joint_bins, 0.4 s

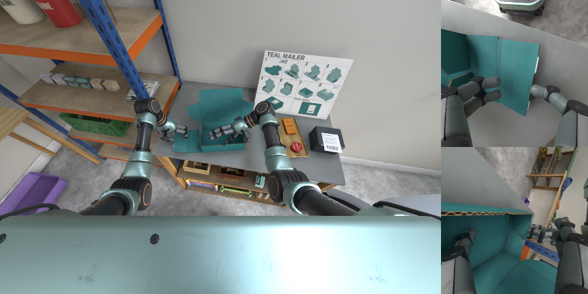R joints 28 -6 64 50 -100 -105, 515 3 76, -19 80 -57, -31 50 81, 126, tips 0 -73 145, 12 74 146, -12 74 147. L joints 24 6 80 22 -102 -81, 543 213 32, 3 -28 -96, -11 95 -28, 44, tips 0 33 130, 12 -28 130, -12 -27 131. Torso joints 703. Base. Head 0 60. Camera 114 1 688, 50 0 -86, 0 -100 0

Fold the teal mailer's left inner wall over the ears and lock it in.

128 128 128 128 128 128 255 128 130 130 128 128 128 128 128 128 128 136 136 171 127 138 72 128 126 127 128 128 128 128 128 128 128 128 128 128 128 128
